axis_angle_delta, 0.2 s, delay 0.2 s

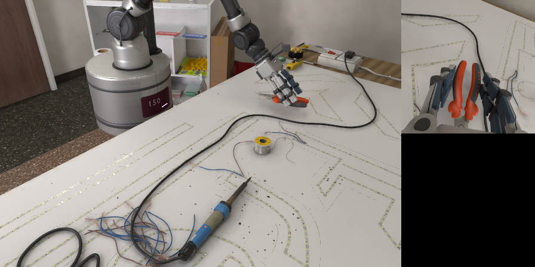R 618 231 73, 70 17 -70, 23 -97 0, 59. Camera 1053 -728 585, -56 62 -56, 74 67 -1

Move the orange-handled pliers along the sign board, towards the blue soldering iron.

position: -0.3 -0.4 0.9; rotation: 0.00 0.00 -1.00 1.5; gripper: 3.5
